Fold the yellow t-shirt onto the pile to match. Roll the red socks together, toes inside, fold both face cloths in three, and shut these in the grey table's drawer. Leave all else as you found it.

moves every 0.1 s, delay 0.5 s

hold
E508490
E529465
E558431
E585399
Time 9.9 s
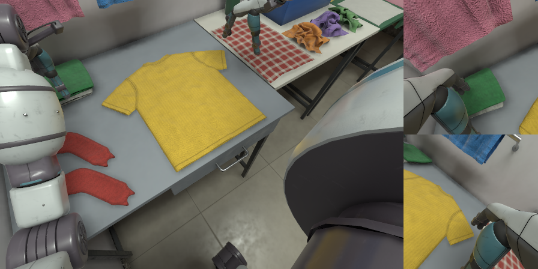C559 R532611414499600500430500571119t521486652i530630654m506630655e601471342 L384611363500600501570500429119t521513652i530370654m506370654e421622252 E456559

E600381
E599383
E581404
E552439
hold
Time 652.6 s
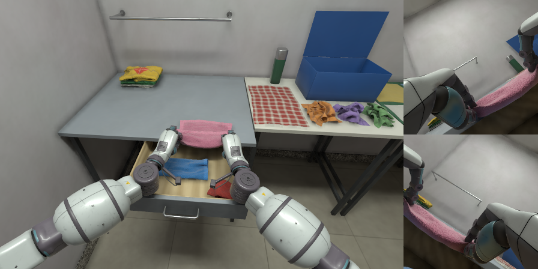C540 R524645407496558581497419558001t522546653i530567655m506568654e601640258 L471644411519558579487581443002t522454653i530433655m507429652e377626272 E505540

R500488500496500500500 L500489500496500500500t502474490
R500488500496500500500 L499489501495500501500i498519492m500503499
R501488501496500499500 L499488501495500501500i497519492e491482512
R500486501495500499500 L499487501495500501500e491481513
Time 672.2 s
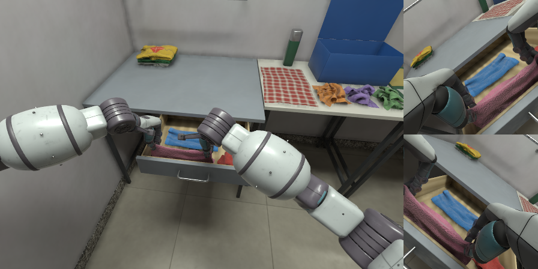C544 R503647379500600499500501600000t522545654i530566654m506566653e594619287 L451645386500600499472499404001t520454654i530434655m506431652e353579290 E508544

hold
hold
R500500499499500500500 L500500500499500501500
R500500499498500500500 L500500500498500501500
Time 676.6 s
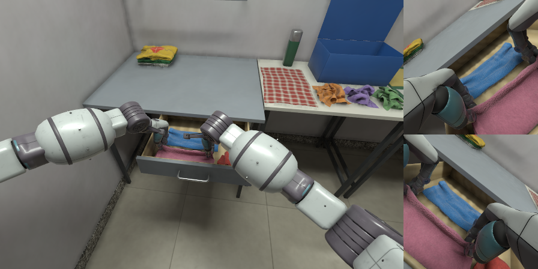C544 R504663393500600494501506600000t522546654i530566654m506566653e588620289 L453663402498600494472494404001t520454654i530434655m506431653e366587300 E508544

hold
hold
R500500500501500500500t502522491i499488495m500496498 L499500499501500500500t504477492i499516494m500501499
R500499500502500500500t500508496i499500498m500506500e504498500 L499500499502500500500t503492497i500502498m500494501
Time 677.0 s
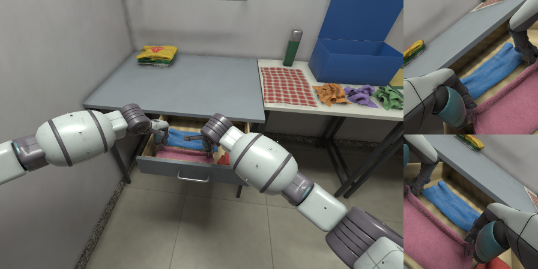C544 R505664393500600496501504600000t522546654i530566654m506566653e588621288 L453663403499600497472497404001t520454654i530434655m506431653e366588299 E508544

R500500499502499500500t499491499i500514500m500516501e505499500 L499500499502500500500t502509499i500484500m500487501
R501499499502499500500t499485500i500518501m500517501 L500500500502500499500t502515500i500481500m500485502e497498499
R500501499502500500500t500483501i500518501m500515501 L500500500502500499500t502518500i500481499m500488501
R500499500503500500500t500490501i500509501m500507501 L501499500503500499500t500511501i500491499m500495501
R499500499t500497500i500502500 Lt500503500i500498499
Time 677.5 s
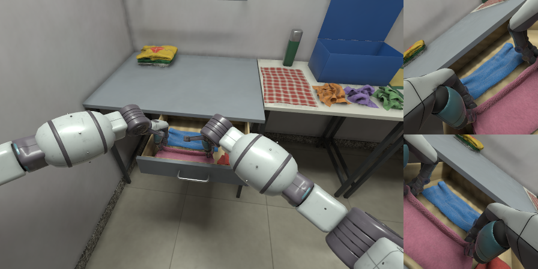C544 R505664393500600497501503600000t522545654i530566654m506566653e588621288 L453664402499600497472497404001t520454654i530434656m506430653e366589299 E508544

R500499499502500500500 L500500499502500499500i500501500
R499500500502500500500m500499500 L500499500502500499500
R500500502503500500500 L500500501503500499500
R500499503 L501499502
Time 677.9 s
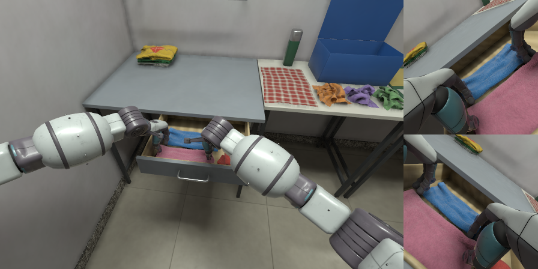C544 R505664393500600501500499600035t521530653i530586655m506586654e590621287 L453663402500600501472501404035t522470653i530414654m506414655e364588298 E508544

R500499502502500500500 L501499502502500500500
R500499502502500500500 L501498502502500500500
R500499502503500500500 L501499502503501499500
R500498502503500500500 L501498502
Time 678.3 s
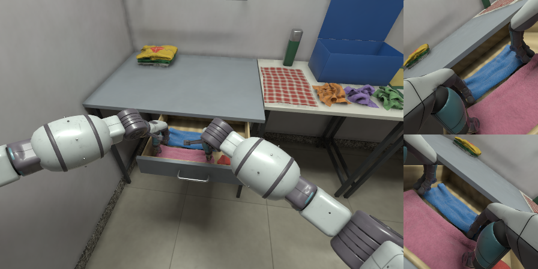C544 R505664393500600504500496600035t521530653i530585655m506586655e590621286 L453663402501600503472504404035t522469653i530414654m506414655e364588297 E508544

R500498502503500500500 L501498501502500499500
R500498502 L501498502502500500500
R500498502502500500500 L500498501503500500500
R500497502502500500500 L500497502503500499500
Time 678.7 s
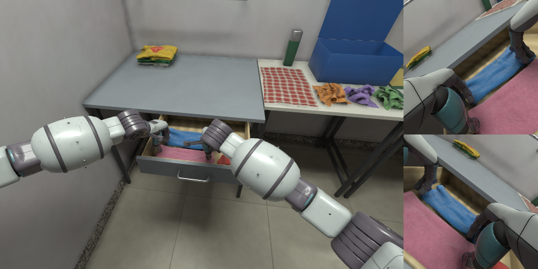C544 R505663394500600507500493600035t521530653i530585655m506585655e590622286 L453663403502600507472507404034t522469653i530414654m506414655e363589296 E508544

R500497501503500500500 L500497501
R500496500 L500496501502500499500
R500497499502500500500 L500496500502500499500
R500496499502500500500 L500497499503500499500
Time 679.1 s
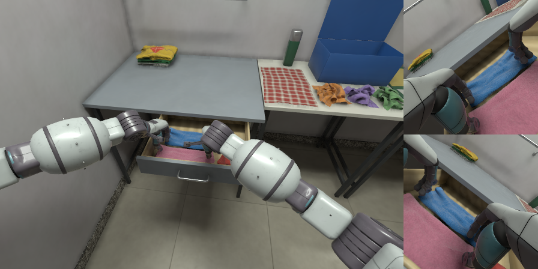C544 R505662395500599510500490599035t521530653i530585655m506585655e591622285 L454662404503599510472510405034t522469653i530414654m506414655e363589296 E508544

R500497498503500499500 L500496499
R500496499503500499500 L500496498502500500500
R500496499502500500500 L499496498502500500500
R500495499502500500500 L499497498502500499500
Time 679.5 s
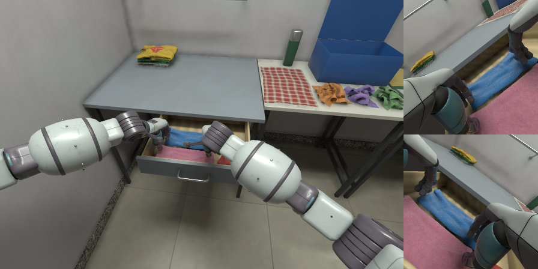C544 R504661396500599513500487599035t521530653i530585655m506585655e591622285 L454660405504599513472514405034t522469653i530414654m506414655e362590295 E508544

R499496498502500500500 L500496499502500499500
R499495498503500500500 L501495499503500499500
R500495499 L500494499
R501493499502500500500 L499493498
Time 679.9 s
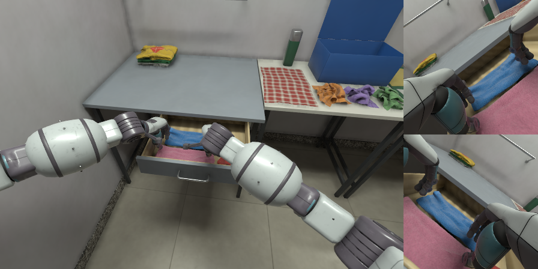C544 R505659395500599517500483599035t521530653i530585655m506585655e592623284 L454659404504599516472517405034t522469653i530414654m506414655e361590294 E508544

R502492499e505496501 L499492498501500500500
R502490498e506495501 L499491497
R503489498501500500500e506496501 L499490496501500499500
R504488497 L499487496501500499500
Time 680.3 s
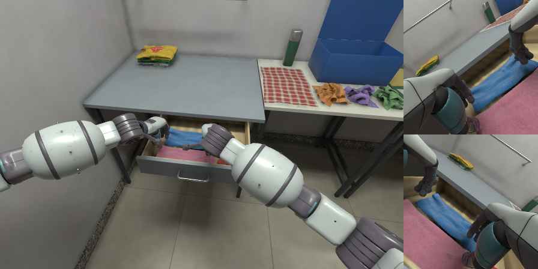C544 R505657395500598520500480598035t521530653i530585655m506585655e593623283 L454657404506598519472520406034t522469653i530414654m506414655e360590292 E508544

R505486496501500500500 L499486495
R505482496501500500500 L500482494501500500500
R505481494501500500500 L500481492502500500500e492490496
R505479493502500500500 L500480492502500499500
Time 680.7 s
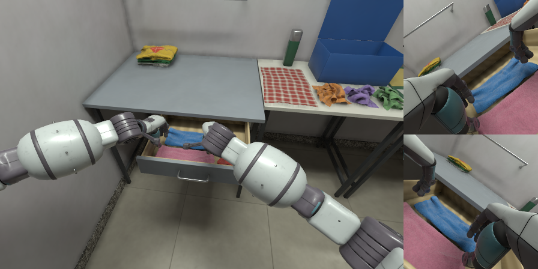C544 R505654394500598522500478598035t521530653i530585655m506585655e594622283 L453654403506598521472521406034t522469653i530414654m506414655e359589291 E508544

R505478492502500500500 L501478492502500499500
R505479492502500500500e510494499 L502479490502500499500
R505479491502500500500e510493500 L502479490502500500500
R505480491502500500500 L504481490502500500500
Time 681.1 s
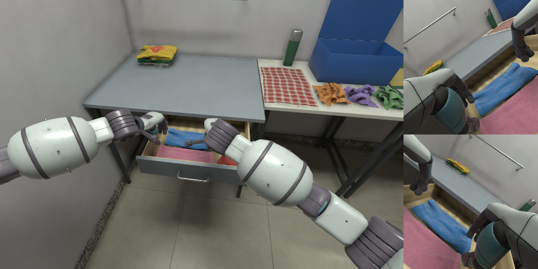C544 R507648393500597523500477597035t521530653i530585655m506585655e597621283 L453647401506597522473523407034t522469653i530414654m506415655e356587289 E508544

R505481490502500500500 L505481490502500499500
R505483491502500500500 L505484491
R503485491 L504485492501500499500
R503487493501500500500 L505487494501500500500
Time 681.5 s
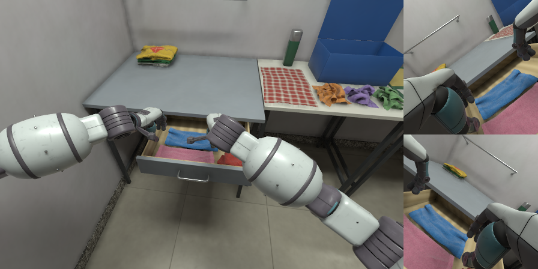C544 R509639390500596526500474596035t521530653i530585655m506585655e600620282 L454639397507596526473527407034t522469653i530414654m506415655e353584287 E508544

R502489494 L504490494501500500500
R503491495501500499500 L504492495501500500500
R502493495 L503493495
R501496497501500500500
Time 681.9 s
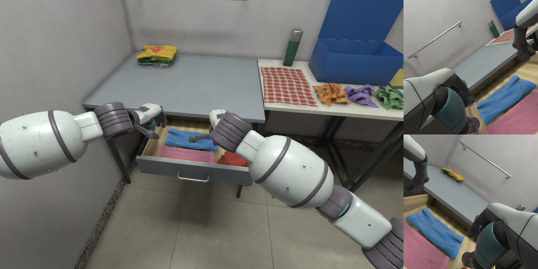C544 R511632386500596529500471596035t521530653i530585655m506585655e604618281 L456632394508596528473529408034t522469653i530414654m506415655e351582286 E508544

L501498499
R500500500
hold
hold
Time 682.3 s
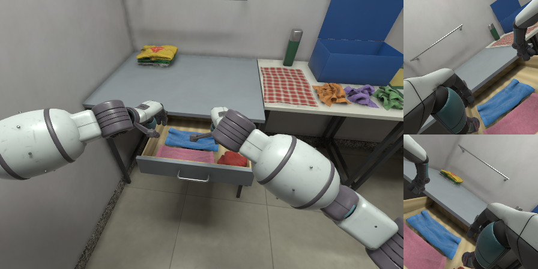C544 R512627383500595531500469595035t521530653i530585655m506585655e605617281 L457627391508595529473531409034t522469653i530414654m506414655e350581285 E508544

R500500497501500500500t500503500i500496500m500496500
R500500493503500500500t500505500i500494500m500495500
R501501491504500500500m500494500e507502492
R501501490504500500500t500504500i500494500m500494500
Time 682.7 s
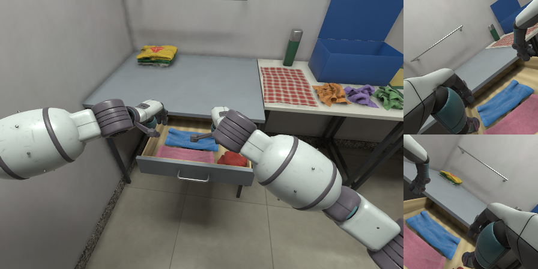C544 R512627383500595531500469595035t521530653i530585655m506585655e606617280 L458627391508595529473531409034t522469653i530414654m506415655e350581285 E508544

R502501491504499500500t500504500i500494500m500494500
R501502489505499500500t500504500i500494500m500494500
R502502489506499500500t500504500i500494500m500494500
R502502488506500500500t500504500i500494500m500494500
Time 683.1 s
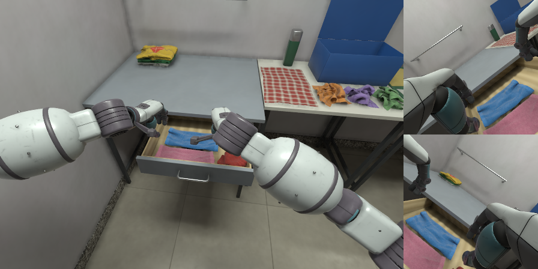C544 R512627381500594534500466594027t521534653i530581655m506581655e607618279 L458627391508595529473530409034t522469653i530414654m506414655e350581285 E508544

R503502487506500500500t500504500i500494500m500494500
R502503485507499500500t500504500i500493500m500494500
R501504484508499500500t500504500m500495499e511506481
R501504484508499500500t500505500
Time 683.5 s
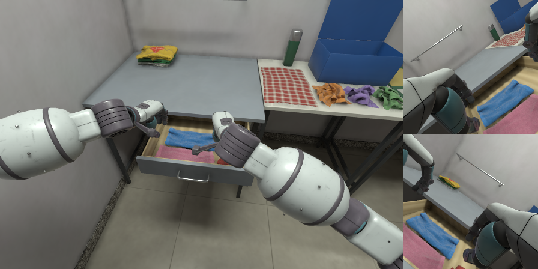C544 R513627378500592540499460592016t522538653i530574655m506574655e610619275 L458627391508595529473530409034t522469653i530414654m506414655e350581285 E508544

R502505483509499500500t500505500i500498499m500498500
R501506482509498500500t499505500
R502508481510499500500t499505500
R502510480510499500500t500502499i500498499m500499499 L500500500
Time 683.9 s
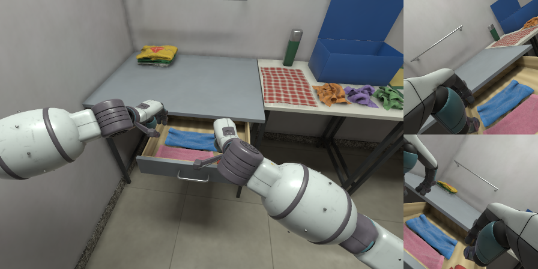C544 R514628372499588548499452588004t522543653i530567655m506567655e613622269 L458627391508595529473530409034t522469653i530414654m506415655e350581285 E508544

R501514479511499501500t501509497i499493498m500497498e508511470
R501516479511499501500t502517493i499488495m501495497
R501519479511499500500t501511496i499492497m500497499
R501521480511499500500t501503500i500497499m500501501
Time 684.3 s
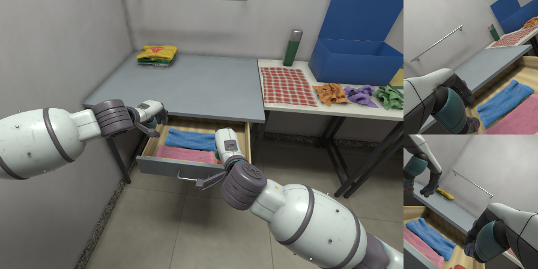C544 R515629366498581558497442581000t521548653i530565655m506564655e617625260 L458627391508595529473530409034t522469653i530414654m506415655e351581285 E508544

R501523482511499500500t501500500i501499500
R501524485511499501500e501508473
R501524489511499501500
R501524492510499501500
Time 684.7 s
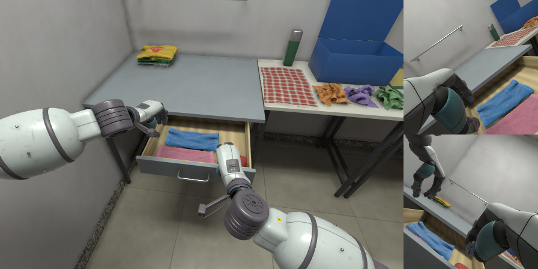C544 R515634358497572570497430572000t521551652i529564654m506562653e620629248 L458627391508595529473530409034t522469653i530414654m506414655e350581285 E508544

R501525494509499500500
R501525496508499500500
R501525497507500500500e494506493
R501524497507500501500i499498499e494506496
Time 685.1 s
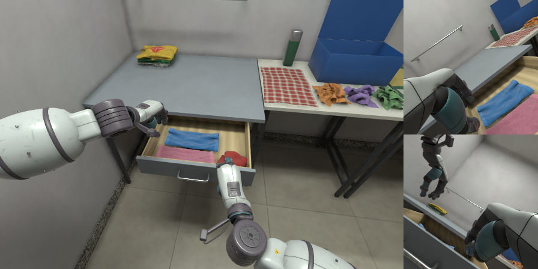C544 R515642352495560580497420560000t521550653i530565655m506563654e620634236 L458627391508595529473531409034t522469653i530414654m506415655e350581286 E508544

R501521499506500501500
R502518500505500500500t501503500i499497499
R502514502504500500500
R502512503
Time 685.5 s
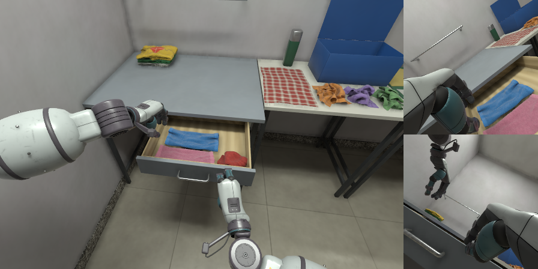C544 R516652350494550586496413550000t521550653i531565655m506563654e619637229 L458627391508595529473531409034t522469653i530414654m506414655e350581285 E508544

R501509507501500500500
R501508510t500501499i500498499
R501507511501500500500
R501506510t500502499
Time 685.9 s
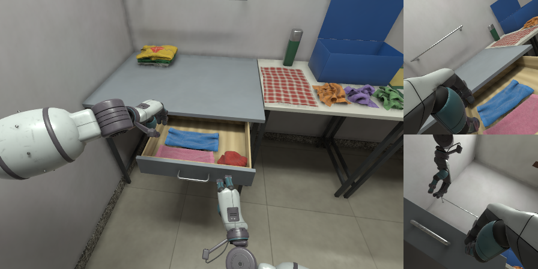C544 R516659349494543590497410543000t521550653i530564655m506563654e617639227 L458627391508595529473530409034t522469653i530414654m506415655e350581285 E508544

R501503507
R501501503
hold
Rt501502499
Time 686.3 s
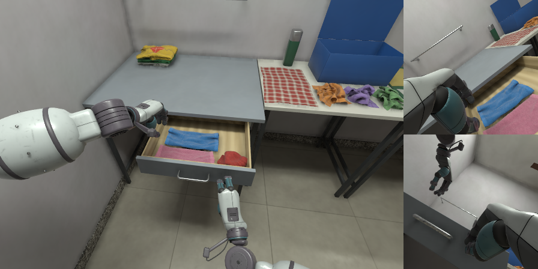C544 R517663353494541591497409541000t521549653i530564655m506563654e614640229 L458627391508595529473530409034t522469653i530414654m506414655e350581285 E508544

Rt501503499i500497499
hold
R500500501
R500500502
hold
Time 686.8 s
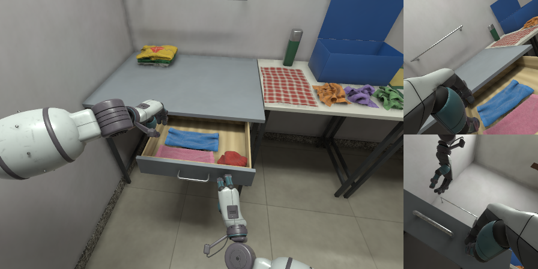C544 R517664355494541591497409541000t521550653i530564655m506563654e614640230 L458627391508595529473530409034t522469653i530414654m506414655e350581285 E508544

R500500502
R501500502
R501500503t501502500
R501500504
R500500505i500498500
R501500505i500498499
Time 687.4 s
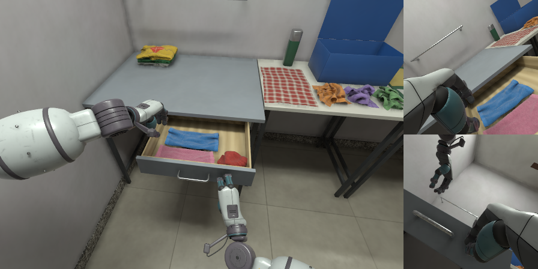C544 R517664355494541591497409541000t521550653i530564655m506563654e614640230 L458627391508595529473530409034t522469653i530414654m506415655e350581285 E508544

R501500505t501503499i500497499
R501500506
R501500508e499498507
R502501510e499498508
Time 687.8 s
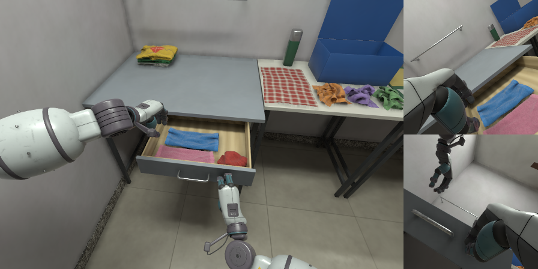C544 R517664357494541591497409540000t521549653i530564655m506563654e613640231 L458627391508595529473530409034t522469653i530414654m506415655e350581285 E508544

R502502513t501503499i500499499e498498509
R503502516
R503502517
R503502518
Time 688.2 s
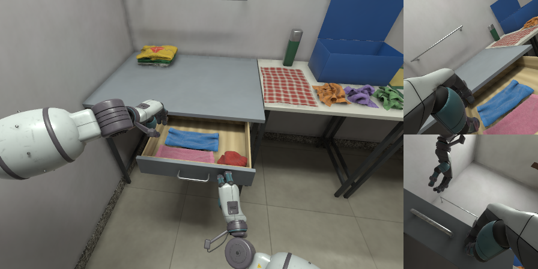C544 R518664358494540591497409540000t521549653i530564654m506561653e613640232 L458626391508595529473531409034t522469653i530414654m506414655e350581286 E508544

R503502519t500503499
R504502520
R504502520
R504502521
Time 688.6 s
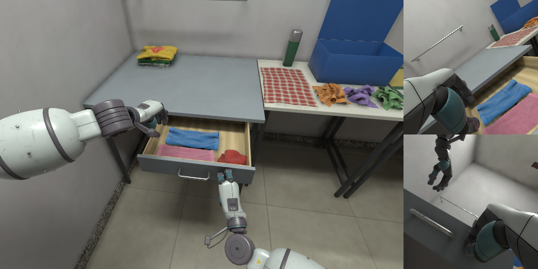C544 R518664362494540591497409540000t521549653i530563654m506559652e613640234 L458627391508595530473531409034t522469653i530414654m506414655e351581286 E508544

R504502522t501502499
R504502523
R504502523e496497516
R505502524e497497516
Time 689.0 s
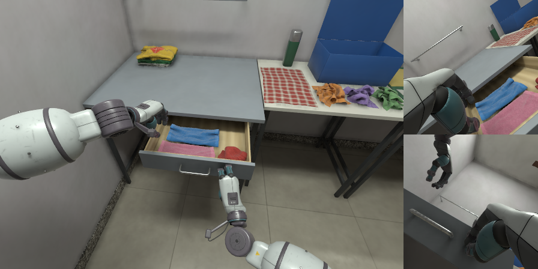C544 R519664367494540591497409540000t521549653i530563654m506559652e612640237 L458627391508595529473531409034t522469653i530414654m506415655e351581286 E508544

R505502525e496497516
R505503525e495498515
R505502525e494497515
R505502525e494497515
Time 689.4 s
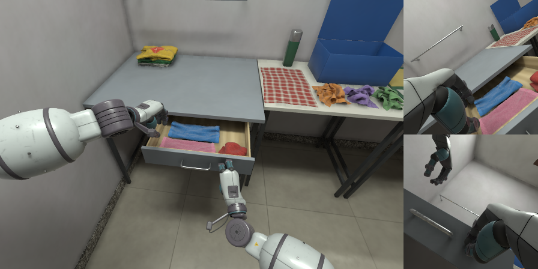C544 R520664374494540591497408540000t521548653i530563654m506559652e610640241 L458627391508595529473531409034t522469653i530414654m506414655e351581286 E508544

R505502526t500503499i500500501e494497515
R505502526e494497516
R505502526e494497515
R505502525i500501500e493497515
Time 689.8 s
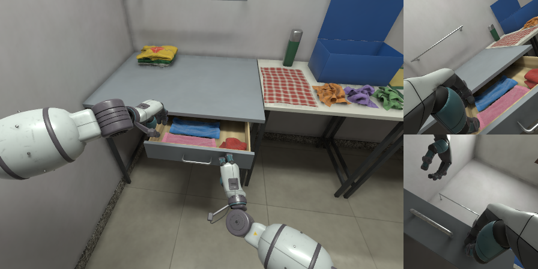C544 R521664381494540591497408540000t521548653i530563654m506559652e609639246 L458626391508595529473531409034t522469653i530414654m506414655e351581286 E508544

R505502525e493497515
R505502525e493496515
R505502524e493496515
R505502523e493496515
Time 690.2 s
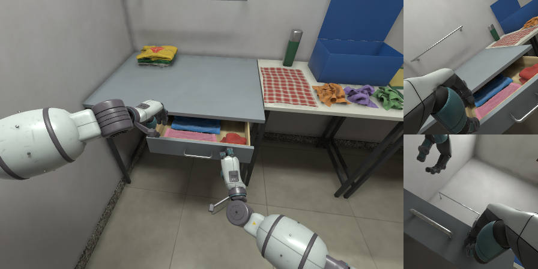C544 R522664389494540591497409540000t521548653i530562654m506559652e607638251 L458627391508595529473531409034t522469653i530414654m506414655e351581286 E508544

R505502523e493496514
R505502522e493496514
R505502522e493496514
R505502521e494496513
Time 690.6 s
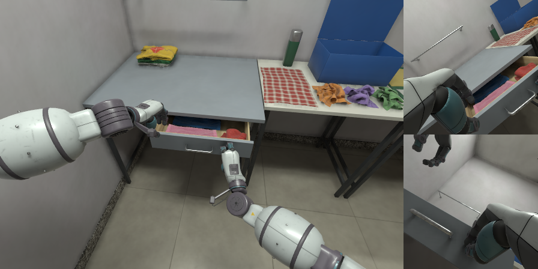C544 R523664397494540591497408540000t521548653i530563654m506559652e604637256 L458626391508595530473531409034t522469653i530414654m506414655e351581286 E508544

R505502520e494497512
R505502519e494497512
R505501518e494496511
R504501517e494496511
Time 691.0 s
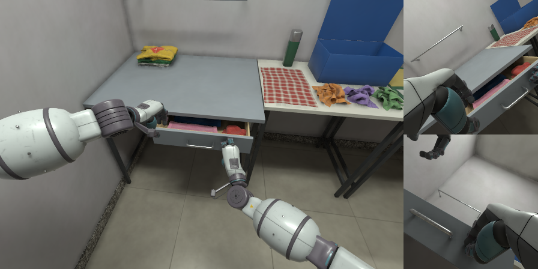C544 R524664403494540591497408540000t521548652i530563654m506559652e602636260 L458627391508595530473531409034t522469653i530414654m506414655e351581286 E508544

R504501516e495496510
R504502515t500503499e495497510
R504502514e495497509
R504502513e496497508
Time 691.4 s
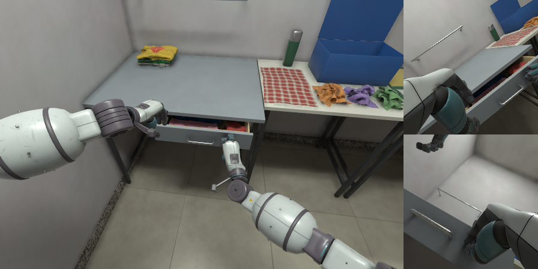C544 R525664409494540591497409540000t521548652i530563654m506559652e600635264 L458626391508595529473531409034t522469653i530414654m506414655e351581286 E508544

R504502512e496497508
R504502512
R504502511
R504502510
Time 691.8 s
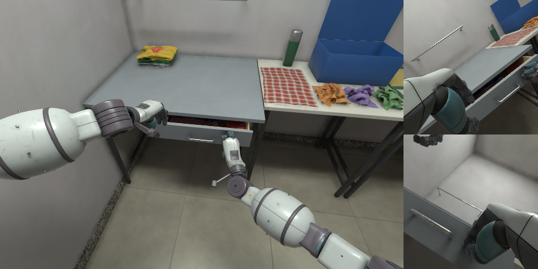C544 R525664413494540591497409540000t521548652i530562654m506559652e598634267 L458627391508595529473531409034t522469653i530414654m506415655e351581286 E508544

R504502509
R503502508i500501500
R503502508
R503502508
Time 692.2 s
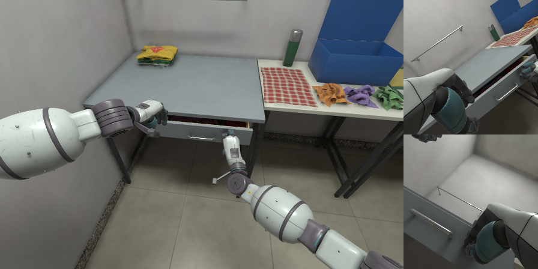C544 R526664416494540591497409540000t521548652i530562654m506559652e597633269 L458627391508595529473531409034t522469653i530414654m506414655e351581286 E508544

hold
R504502507
hold
hold
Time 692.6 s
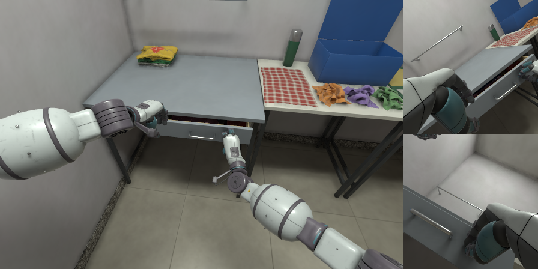C544 R526664418494540591497409540000t521548652i530563654m506559652e596633270 L458627391508595529473531409034t522469653i530414654m506414655e351581286 E508544

hold
R503501506
hold
R503502507
